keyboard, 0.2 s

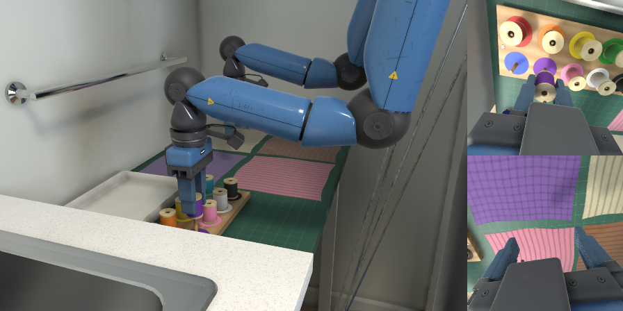R -5 324 1115, 0 100 0, 27 0 96, 94. L -86 348 683, 0 100 0, 36 0 93, 32. Base. Camera 437, -1 35 94, 100 3 0

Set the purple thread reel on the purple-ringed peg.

L> f3 s1 x5
